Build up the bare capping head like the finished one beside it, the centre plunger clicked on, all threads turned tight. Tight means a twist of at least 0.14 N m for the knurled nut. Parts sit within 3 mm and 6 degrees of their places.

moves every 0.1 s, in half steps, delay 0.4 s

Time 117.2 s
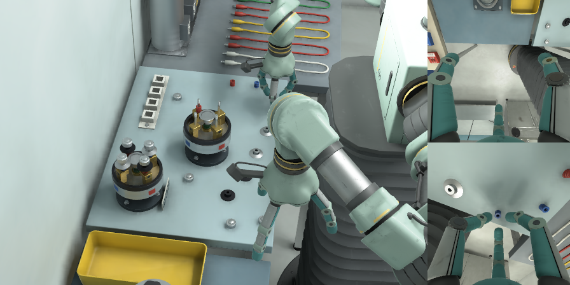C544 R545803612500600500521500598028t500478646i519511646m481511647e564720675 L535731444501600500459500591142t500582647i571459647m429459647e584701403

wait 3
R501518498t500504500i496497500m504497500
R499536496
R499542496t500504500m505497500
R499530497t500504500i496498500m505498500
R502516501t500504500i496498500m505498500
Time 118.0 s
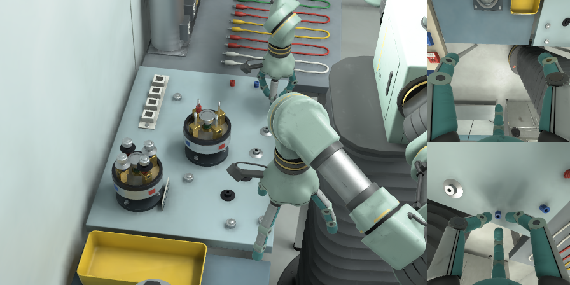C544 R545803612500600500521500598028t500478646i519511646m481511647e564721675 L535731444500600500459500591142t500582647i571459647m429459647e584701403

Rt500504500i496498500m505497500
Rt500504500i496497500m505497500
Rt500504500i496497500m505497500
Rt500502499i496498498m503498498
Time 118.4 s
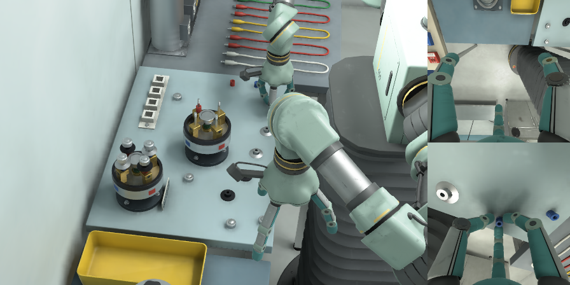C544 R544809611500600500521500598017t500483646i514508647m486508647e562724674 L535731444500600500459500591142t500582647i571459647m429459647e584701403

Rt500506496i491495494m508495494
Rt500510494i486493491m513492491
R502498501
R502492501
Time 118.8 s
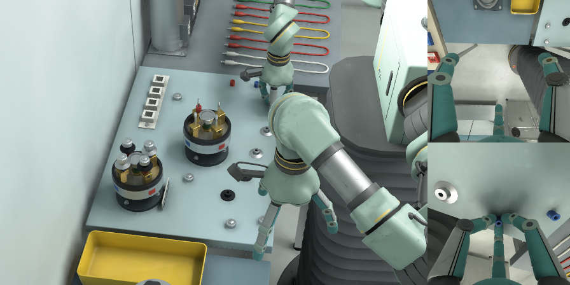C544 R545810611500600500521500598011t500486647i512507647m490506648e563724674 L535731444500600500459500591142t500582647i571459647m429459647e584701403

R502486501
R496466494500498500500i488493493
R485442482500496500500
R466414463500490500500
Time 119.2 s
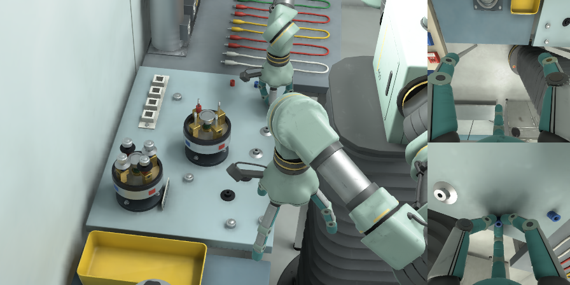C544 R545810611500600500521500598008t500487646i511506646m490505646e562725674 L535731444501600500459500591142t500582647i571459647m429459647e584701403

R445396444500486500500
R428388425500480500500e422426438
R417386415500478500500
R412390409500476500500
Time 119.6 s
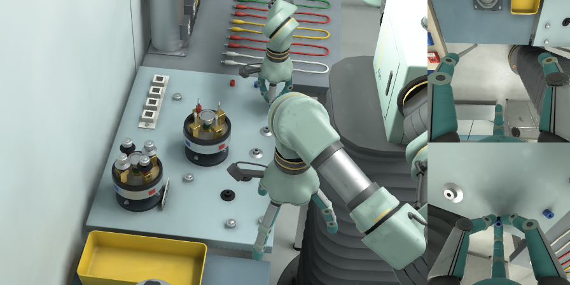C544 R543804610500600500520500598008t500487646i511506646m490505646e562722674 L535731444500600500459500591142t500582647i571459647m429459647e584701403

R409394406500476500500
R409400406500474500500
R409406406500474500500
R416420412500476500500
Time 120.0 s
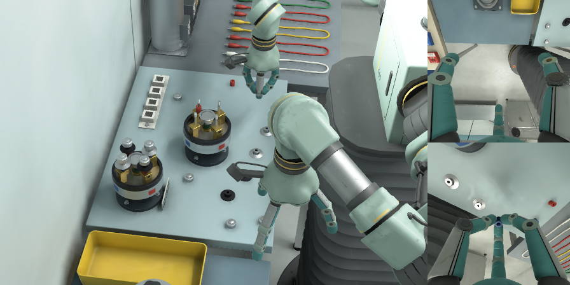C544 R531787598500600500509500600008t500487646i511506646m490505646e551712665 L535731444501600500459500591142t500582647i571459647m429459647e584701403

R427438423498480499500
R445466444498484499500
R467496466
R484514484
